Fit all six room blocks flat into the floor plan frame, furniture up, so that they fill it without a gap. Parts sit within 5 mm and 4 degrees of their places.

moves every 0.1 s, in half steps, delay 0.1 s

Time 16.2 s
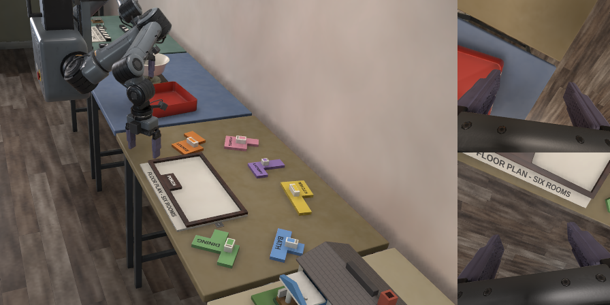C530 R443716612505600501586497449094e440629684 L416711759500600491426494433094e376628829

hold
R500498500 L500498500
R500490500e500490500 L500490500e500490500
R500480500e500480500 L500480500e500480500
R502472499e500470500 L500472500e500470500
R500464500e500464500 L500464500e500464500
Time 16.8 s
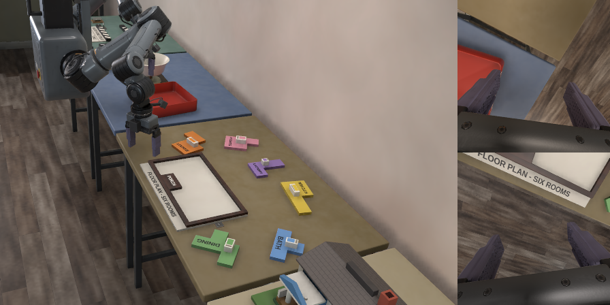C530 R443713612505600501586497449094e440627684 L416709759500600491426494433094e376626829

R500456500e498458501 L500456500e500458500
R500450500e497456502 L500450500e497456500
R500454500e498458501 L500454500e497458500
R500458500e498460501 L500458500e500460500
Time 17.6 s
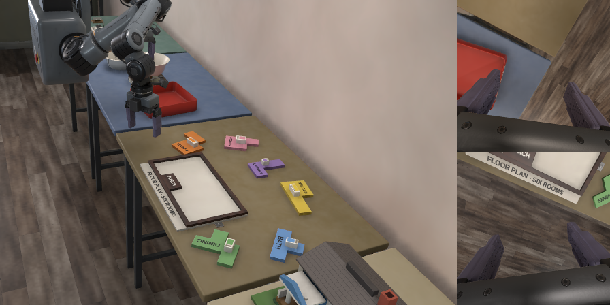C530 R443695612505600501586497449094e440609684 L416690759500600491426494433094e375608828

R500462500e500460500 L500462500e500460500
R500460500e500460500 L500460500e500460500
R500460500e500462500 L500460500e500460500
R500462500e500462500 L500462500e500462500
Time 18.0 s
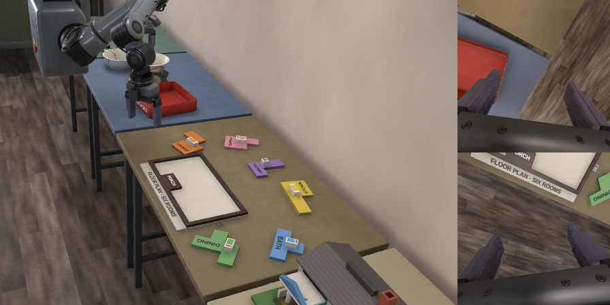C530 R443686612505600501586497449094e440600684 L416682759500600491426494433094e375599828

R500464500e502462499 L500464500e503464500
R500460500e500460500 L500462500e501460502
R500458500e500460500 L500458500e500458500
R500458500e500460500 L500458500e500458500
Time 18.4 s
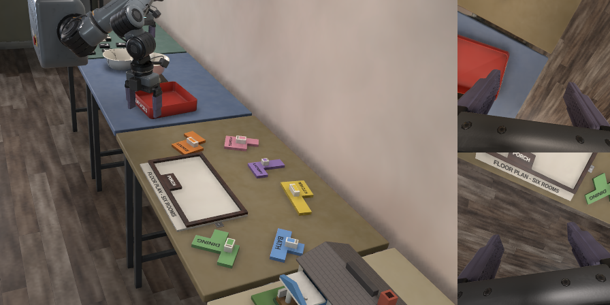C530 R443677612505600501586497449094e440592684 L416673759500600491426494433094e375590829

R500460500e500460500 L500460500e500460500
R500462500e500460500 L500462500e500460500
R500460500e500460500 L500460500e500460500
R500460500e500460500 L500460500e500460500
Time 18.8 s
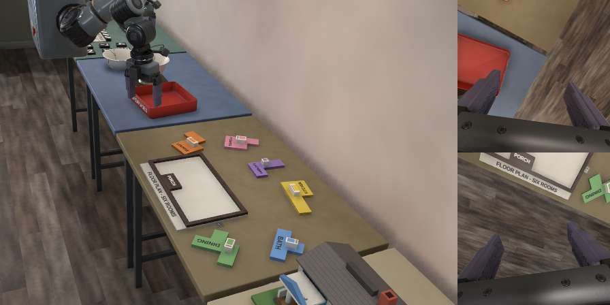C530 R443668612505600501586497449094e440583684 L416664759500600491426494433094e375581828

R500460500e500460500 L500460500e500460500
R500462500e500460500 L500460500e500460500
R500462500e500460500 L500462500e500460500
R500466500e502464499 L500468500e503464500
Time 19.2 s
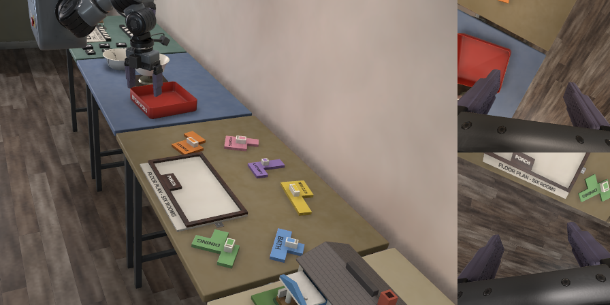C530 R443659612505600501586497449094e440574684 L416655759500600491426494433094e375572828

R500476500e506470498 L500476500e506470501
R500486500e504480499 L500486500e504480502
L500494500
hold
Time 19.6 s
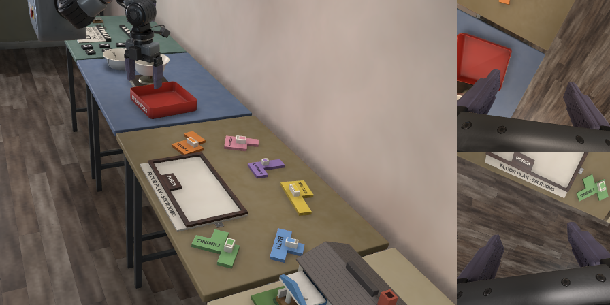C530 R443654612505600501586496449094e440567684 L416650759500600491426494433094e376566829

hold
hold
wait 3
R497500500498500501500
R495502496498498504500
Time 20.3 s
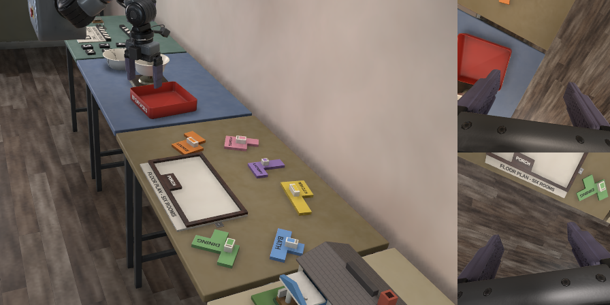C530 R443653612505600501586497449094e440567684 L416649759500600491426494433094e376566829

R494504495498498504500
R493504493496498505500
R490504492495498506500
R489504491494496509500
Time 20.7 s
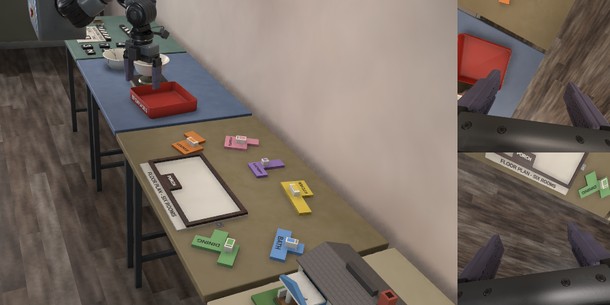C530 R442654611502600499586498450094e442569685 L416649759500600491426494433094e376566829

R488506489494496509500e517524507
R485508489492496510500e520530508
R481508487492496513500e520530511
R481506484490494514500e520532511
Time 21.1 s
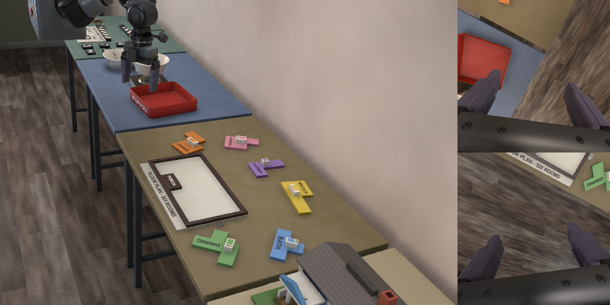C530 R439656609495600494588502452094e445574686 L416649759500600491426494433094e376566829

R480504482492494516500e521536509
R477504482490494517500
R473506480488492518500
R472504481489492520500
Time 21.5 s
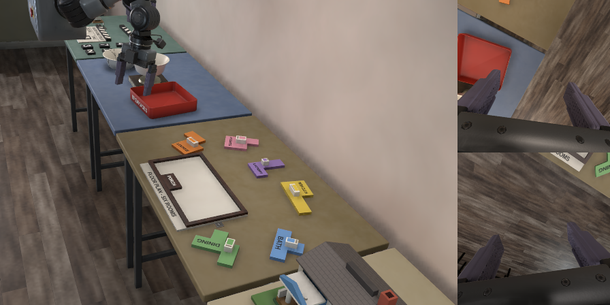C530 R434657605484598487589509456094e450581689 L416649759500600491426494433094e376566829

R472502478489492522500e521552509
R471500476489492522500e524560510
R468498476487490524500e520562508
R468494476488490525500e520564511
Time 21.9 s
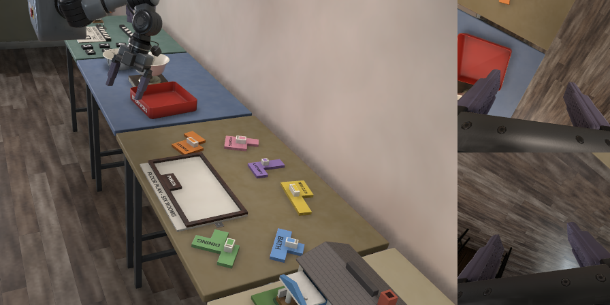C530 R428658600469592477590520460094e454592691 L416649759500600491426494433094e376566829

R467492474488490528500e516566508
R466490473486490529500e513572508
R466486475487490531500e510574508
R467482474489490532500e507576503
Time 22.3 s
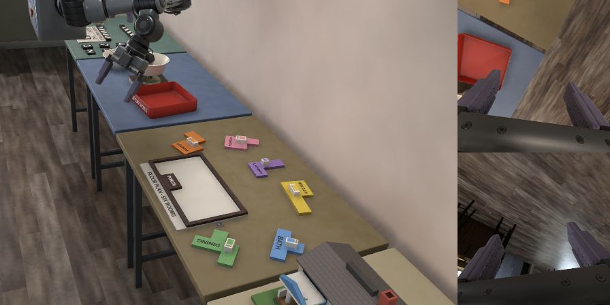C530 R421656594453582466587535465094e458607693 L416649759500600491426494433094e376566829

R469480473489490532500e504582499
R467476474488490535500e500586500
R468472476489488537500e496586501
R472470478488488538500e491588501
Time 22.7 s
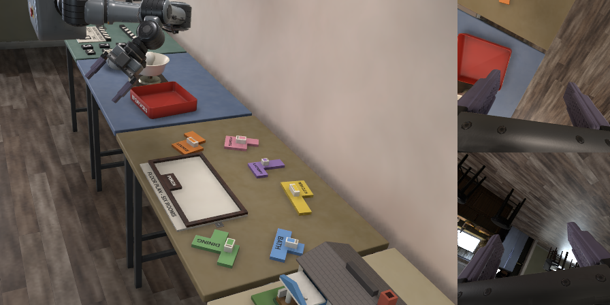C530 R413651588437564455578553467094e459625693 L416649759500600491426494433094e376565829

R475466478489490540500e485592496
R478462479490492541500e480590489
R481458479490492541500e475590488
R485456482488492542500e468590486
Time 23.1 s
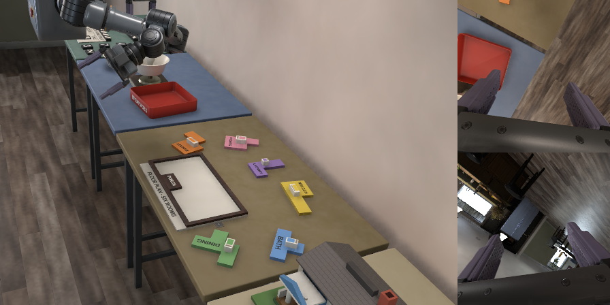C530 R408644583426539446561572468094e456644692 L416649759500600491426494433094e376566829

R488456484489492544500e461590483
R492454486491494546500e456588482
R496452491491494546500e451586479
R501450492492496547500e443584474
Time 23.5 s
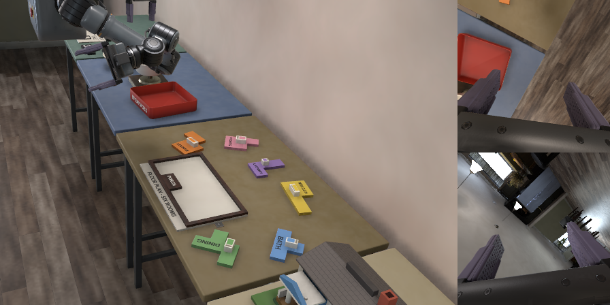C530 R405634580421509439536586465094e448664688 L416649759500600491426494433094e376566829

R505452494490498549500e438580471
R510454498490498549500e432576470
R517454500490498549500e427570469
R523454501489500550500e421564465
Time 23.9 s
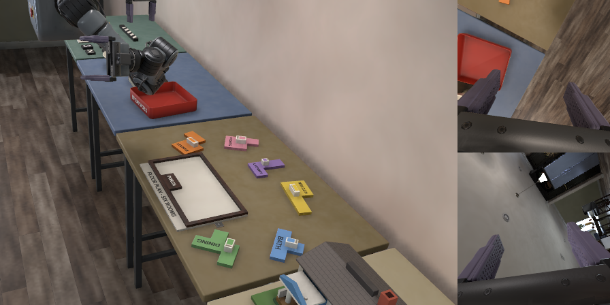C530 R406623579425476438504591459094e434682682 L416649759500600491426494433094e376566829

R532446504482498554500e416560464
R549428507471490557500e419552472
R562422515467482550500e435536484
R566428524465478544500e452524495
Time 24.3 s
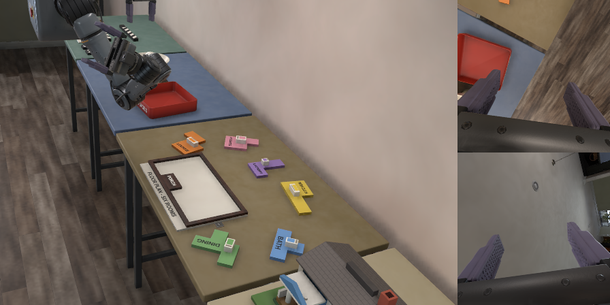C530 R414610579445440442470579446094e417694675 L416649759500600491426494433094e376566829

R567436536463476538500e463518499
R569446546462474536500e466516500
R572456557462472536500e466514500
R570468565464470535500e464514498
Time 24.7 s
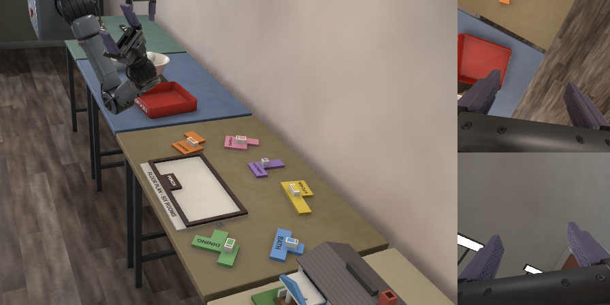C530 R429596587477413456462550422094e408698674 L416649759500600491426494433094e376566829

R569480574464468535500e465514495
R568492582464468535500e465512495
R565506589465468537500e465510495
R560520592466468539500e465510495
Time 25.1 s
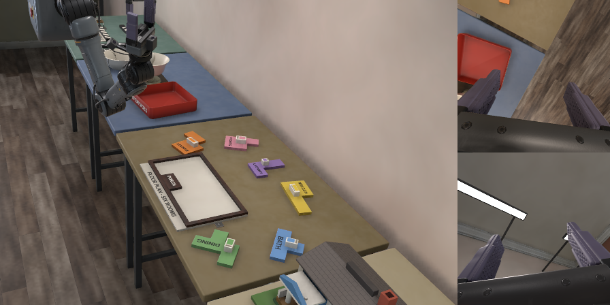C530 R444591603509402480473517405094e401701674 L416649759500600491426494433094e376566829

R552534595466468539500e465508495
R545546595468468537500e467508494
R541558596470468541500e466506490
R549572600471462550500e462504478
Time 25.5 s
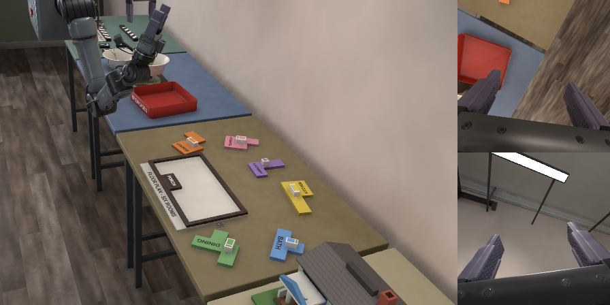C530 R456598624538408510496487401094e393703673 L416649759500600491426494433094e376566829

R571588604478448567500e456498448
R596598594491440585500e455488415
R605598573505448590500e462476397
R600598555511462588500e469468397
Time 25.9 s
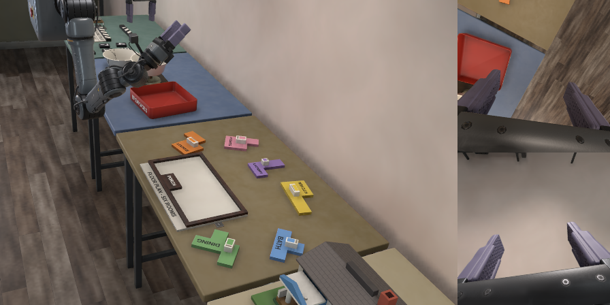C530 R472617646567438542540482410094e384703663 L416649759500600491426494433094e376566829

R588608548513474588500e473462402
R574620543514484586500e475458410
R560632536513494584500e481454418
R542640529509502582500e486450424
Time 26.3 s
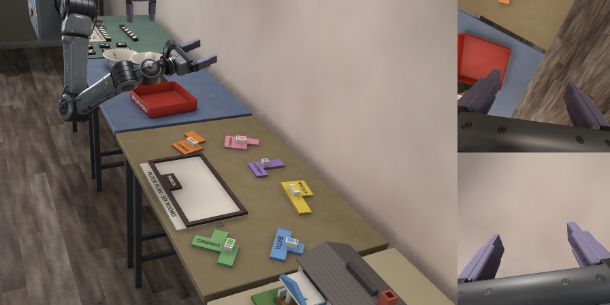C530 R491641657582484555558524422094e378695642 L416649759500600491426494433094e376566829

R527642520506508579500e489448429
R512646511503512574500e494446436
R497644502500516569500e497446441
R484640492496522564500e499448447
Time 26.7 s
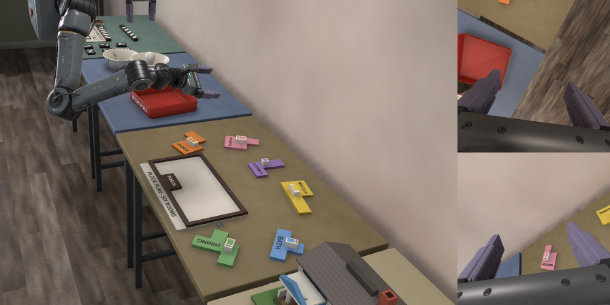C530 R497673662580530552530555422094e375684627 L416649759500600491426494433094e376566829

R471636484493524559500e503448452
R462628478489526554500e506446457
R456616475485524548500e511446460
R452598477478518538500e516448464
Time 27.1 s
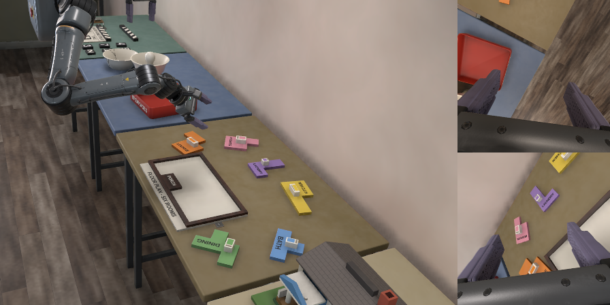C530 R492703659566566536489556418094e375673617 L416649759500600491426494433094e376566829

R454574483474510528500e520452469
R462548495471498518500e524458476
R470526506473488510500e525462480
R477510519473482504500e527466483
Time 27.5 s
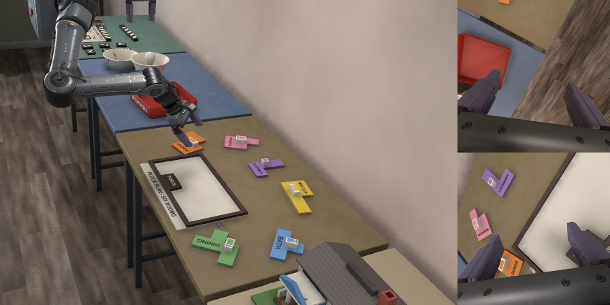C530 R482720655551584517472535411094e379663610 L416649759500600491426494433094e376566829

R480500527476476500500e528468488
R484494529477474499500
R485494528479474498500
R488492528482476495500
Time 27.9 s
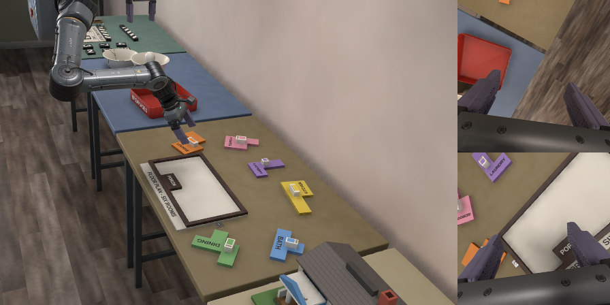C530 R477721660548587509487517402094e385656607 L416649759500600491426494433094e376566829

R487492526486478498500
R488492521487480499500
R492494516489484498500e515482497
R492496513492488499500e511484495
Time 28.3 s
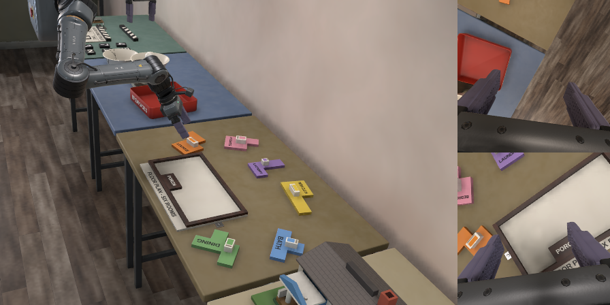C530 R474719666549587506505505400094e389652606 L416649759500600491426494433094e376566829

R495496511494492499500
R496498505497494500500
hold
hold
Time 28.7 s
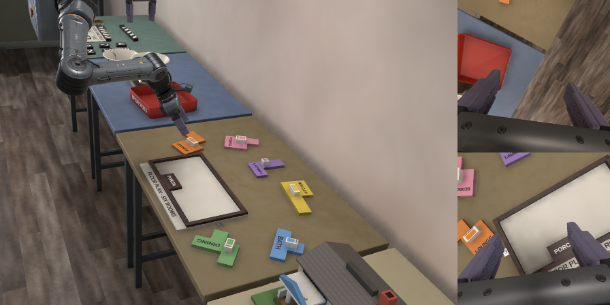C530 R473719668550587506512500401094e391650606 L416649759500600491426494433094e376566829

R501500502
hold
R500500500
B503497503
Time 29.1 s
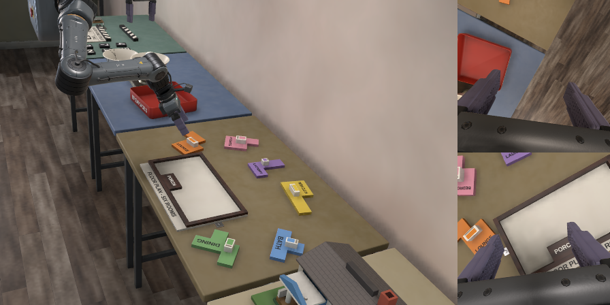C530 R473719668550587506512500401094e391650606 L416649759500600491426494433094e376566829

B510489509
B519479517
B528471525
B535464531
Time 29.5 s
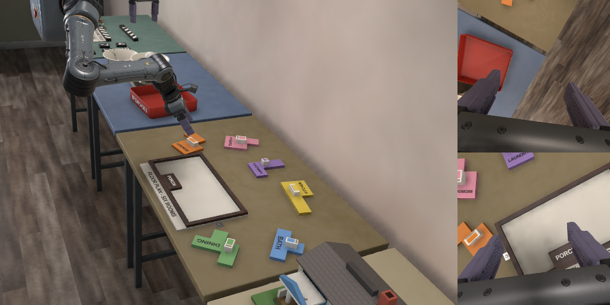C530 R480719670549587507515500401094e400650605 L421649759500600491428494431094e379566827

B540459535
B543456537
B543456537
B541459536
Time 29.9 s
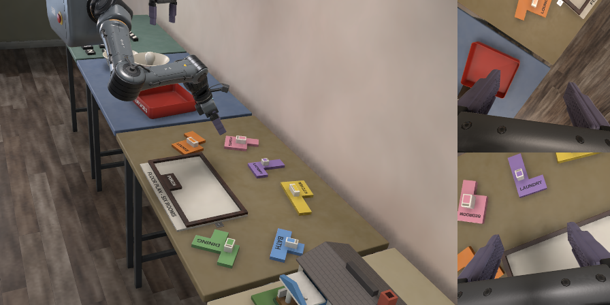C530 R510719677548587512525500403094e436650604 L441649760501600491436494424094e392566823

B537463533
B531468527
B523476521
B515485513
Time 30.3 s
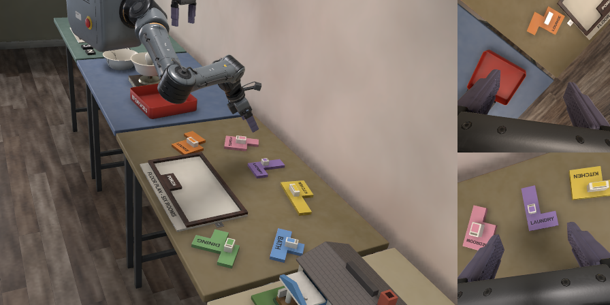C530 R537719687547587517535500406094e472650607 L461649762502600491444494417094e406566821

hold
hold
hold
hold
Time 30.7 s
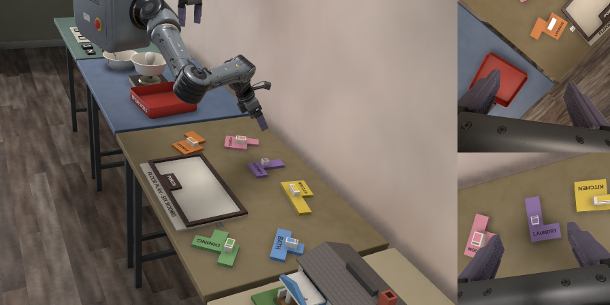C530 R543719690546587518537500407094e480650608 L465649763502600491446494416094e409566820

hold
hold
R505518502500500500460
R510540505499500503460
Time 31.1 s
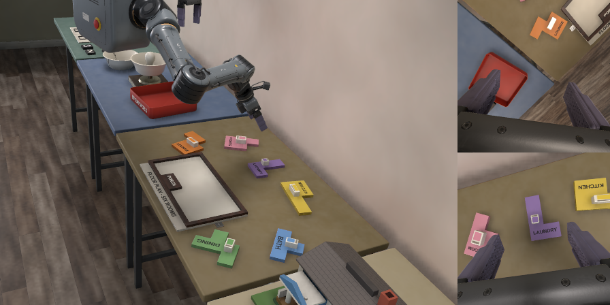C530 R543719690546587518537500407094e479650608 L465649763502600491446494416094e409566820

R515564507499500503460
R521582509499500503500
R521594511
R522596513499500503464e506556532
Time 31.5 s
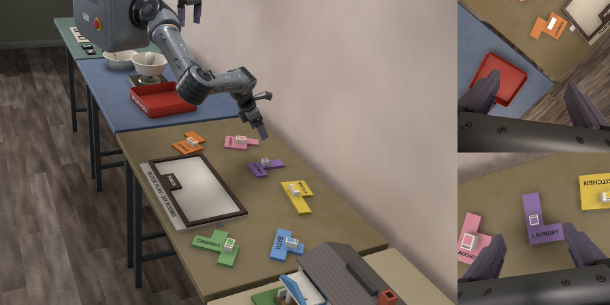C530 R546732691544588517537500407079e483652611 L465649763502600491446494416094e409566820

R519588512
R517572511501500502500
R513552506501500502500
R508534505
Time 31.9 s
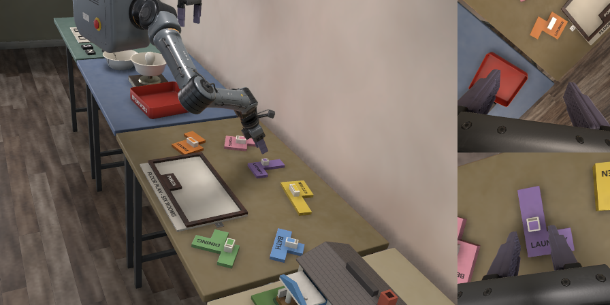C530 R551751693543589517537500407043e484664618 L465649763502600491446494416094e409566820

R503518503
hold
hold
hold
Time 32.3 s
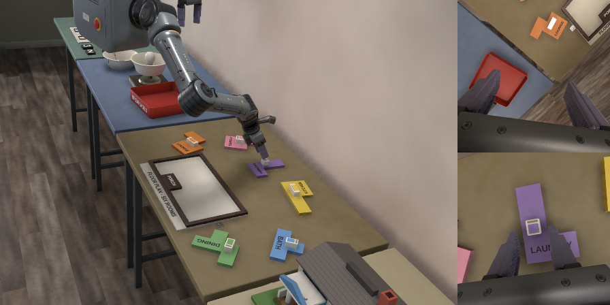C530 R552756694543589517537500407043e484667620 L465649763502600491446494416094e409566820

R507514502
R513528506
R516538509
R520542507
